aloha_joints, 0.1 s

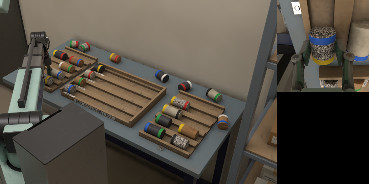R joints 41 90 92 92 0 -90 -48, 532 -426 32, 0 0 -100, 11 -99 0, 47. Torso joints 643. Base. Camera -827 426 1082, 52 -61 -60, -76 -65 1
[0.724, 1.575, 0.092, 0.092, 0.000, -1.576, -0.837, 0.48, 0.643, 0.000, 0.000, 0.000]

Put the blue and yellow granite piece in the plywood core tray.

[0.752, 1.654, 0.086, 0.086, 0.000, -1.654, -0.865, 0.36, 0.643, 0.000, 0.000, 0.000]
